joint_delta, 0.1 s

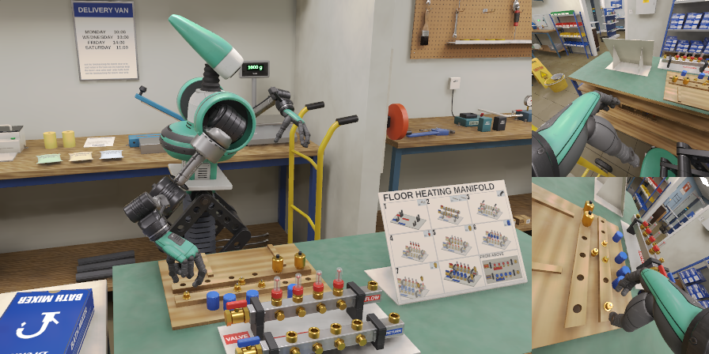R joints -37 -1 113 97 76 -96 -65, -166 -583 77, 0 0 -100, 86 -51 0, 40, tips 15 20 124, 24 75 125, 6 74 126, -10 40 66, -21 40 60. L joints 45 45 -33 129 89 -76 27, 336 22 263, -39 -38 -84, -66 75 -3, 96, tips 15 12 123, 21 -106 124, 4 -106 125, -13 -107 122, -28 -104 102. Torso joints 296. Base. Camera -313 -1709 724, 29 90 -31, 95 -30 1

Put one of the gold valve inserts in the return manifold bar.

R519500497482479509475490t500505500i500495500m500494500r500500500l500500500 L500500500500500500500500 B500500500
